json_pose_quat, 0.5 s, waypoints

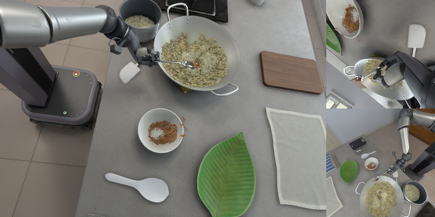R 588 -166 152, 100 -8 -4, -4 0 -100, 0, tips 15 32 90, 16 42 91, 5 38 52, -8 37 47. Camera 548 -543 682, 11 37 -92, 98 9 15
{"arm": {"position": [0.588, -0.166, 0.152], "rotation": [0.469, -0.491, 0.527, -0.511], "gripper": 0.000, "thumb": [0.015, 0.032, 0.090], "index": [0.016, 0.042, 0.091], "middle": [0.005, 0.038, 0.052], "ring": [-0.008, 0.037, 0.047]}}

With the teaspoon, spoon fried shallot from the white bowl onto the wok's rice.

{"arm": {"position": [0.609, -0.115, 0.157], "rotation": [0.330, -0.711, 0.458, -0.419], "thumb": [0.017, 0.039, 0.087], "index": [0.018, 0.034, 0.085], "middle": [0.005, 0.038, 0.053], "ring": [-0.008, 0.036, 0.047]}}
